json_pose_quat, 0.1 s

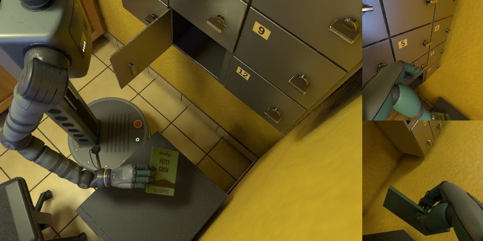R 276 -319 162, 84 7 -53, 54 -5 84, 3, tips 16 38 123, 21 57 125, 4 55 126, -12 54 121, -28 53 109. L 229 -97 843, 14 -62 -77, -97 -23 0, 96, tips 15 12 123, 21 -106 124, 4 -107 125, -13 -107 122, -28 -104 102. Camera 353 -515 1139, 3 36 -93, 100 -4 2
{"right": {"position": [0.276, -0.319, 0.162], "rotation": [0.312, 0.623, 0.615, 0.369], "gripper": 0.003, "thumb": [0.016, 0.038, 0.123], "index": [0.021, 0.057, 0.125], "middle": [0.004, 0.055, 0.126], "ring": [-0.012, 0.054, 0.121], "little": [-0.028, 0.053, 0.109]}, "left": {"position": [0.229, -0.097, 0.843], "rotation": [0.210, 0.739, -0.583, 0.263], "gripper": 0.096, "thumb": [0.015, 0.012, 0.123], "index": [0.021, -0.106, 0.124], "middle": [0.004, -0.107, 0.125], "ring": [-0.013, -0.107, 0.122], "little": [-0.028, -0.104, 0.102]}}

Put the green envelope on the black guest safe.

{"right": {"position": [0.263, -0.339, 0.139], "rotation": [0.323, 0.669, 0.585, 0.324], "gripper": 0.000, "thumb": [0.014, 0.049, 0.119], "index": [0.020, 0.046, 0.120], "middle": [0.004, 0.051, 0.123], "ring": [-0.013, 0.052, 0.121]}}
